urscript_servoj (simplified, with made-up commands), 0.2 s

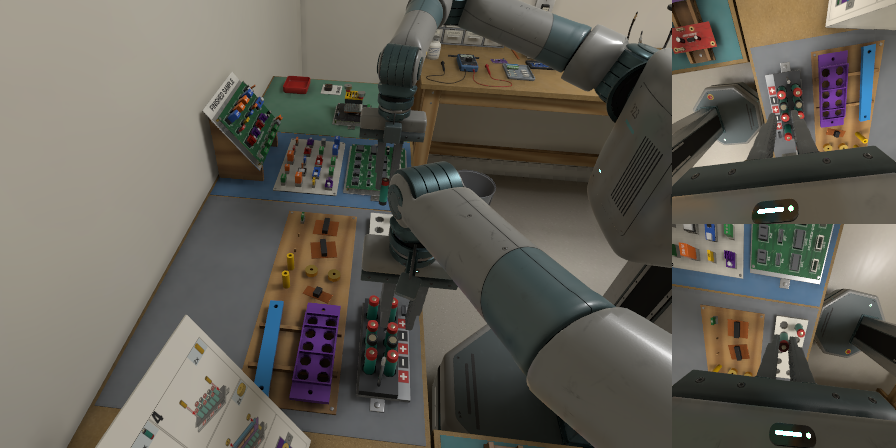R joints 104 27 -101 109 -80 79 -13, 547 -66 124, 0 4 -100, -100 -7 0, 17. L joints 112 58 -111 124 -81 79 -24, 496 292 122, 0 -6 -100, 100 7 0, 28. Torso joints 654. Base. Camera 539 695 669, 11 -74 -67, -98 -17 3
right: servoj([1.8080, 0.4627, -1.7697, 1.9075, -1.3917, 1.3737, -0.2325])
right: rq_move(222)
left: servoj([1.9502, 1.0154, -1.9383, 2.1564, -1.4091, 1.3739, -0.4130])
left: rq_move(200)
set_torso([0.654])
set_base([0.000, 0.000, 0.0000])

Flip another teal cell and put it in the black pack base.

right: servoj([1.7874, 0.5435, -1.6833, 1.9335, -1.3355, 1.2835, -0.2788])
right: rq_move(239)
left: servoj([1.9490, 1.0783, -1.8822, 2.1343, -1.2847, 1.2769, -0.5043])
set_torso([0.653])
set_base([0.000, 0.000, -0.0002])
